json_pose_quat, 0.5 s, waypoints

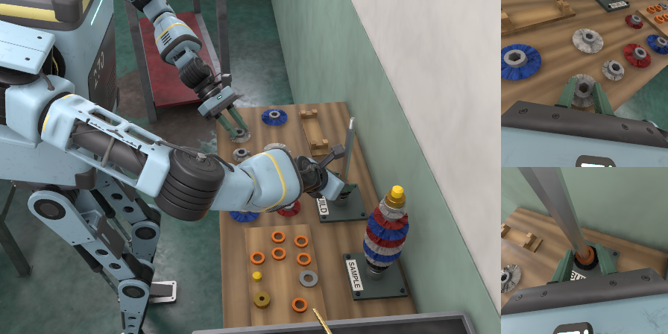R 628 -96 89, 62 50 -61, 63 -78 0, 42. L 369 185 23, 60 -50 -62, -64 -77 1, 32. Base. Camera 412 -938 971, -1 71 -70, 100 -1 -2
{"right": {"position": [0.628, -0.096, 0.089], "rotation": [0.146, -0.846, -0.300, -0.416], "gripper": 0.042}, "left": {"position": [0.369, 0.185, 0.023], "rotation": [0.150, 0.847, -0.305, 0.409], "gripper": 0.032}, "base": [0.000, 0.000, 0.000]}

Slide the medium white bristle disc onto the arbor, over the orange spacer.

{"right": {"position": [0.598, -0.121, 0.100]}, "left": {"position": [0.379, 0.175, 0.064], "rotation": [0.149, 0.848, -0.301, 0.410], "gripper": 0.000}}
